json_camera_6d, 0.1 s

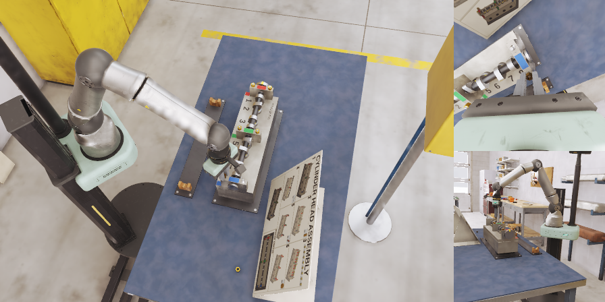R -10 77 1306, 9 52 85, -64 68 -35, 12. Base. Camera 1347, -7 -50 -86
{"arm": {"position": [-0.010, 0.077, 1.306], "rotation": [0.763, 0.516, -0.390, -0.641, 0.682, -0.351], "gripper": 0.012}, "base": [0.000, 0.000, 0.000]}

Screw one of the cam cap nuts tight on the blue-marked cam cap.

{"arm": {"position": [-0.010, 0.079, 1.311], "rotation": [0.762, 0.516, -0.391, -0.641, 0.682, -0.351], "gripper": 0.000}, "base": [0.000, 0.000, 0.000]}
